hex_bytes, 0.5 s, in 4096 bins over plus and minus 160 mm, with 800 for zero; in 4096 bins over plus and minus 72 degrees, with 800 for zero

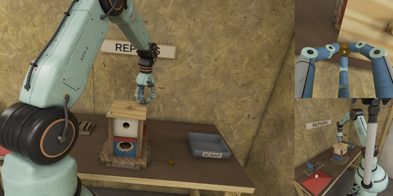R 10 341 809, 1 100 0, -96 1 26, 20, tips 0 -18 147, 16 9 146, -16 9 146. Base. Camera 610, 3 37 93, 100 -9 0

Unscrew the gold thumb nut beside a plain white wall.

7F67FA7FD7FE8011B3F6B800800800800800800800800800800800800
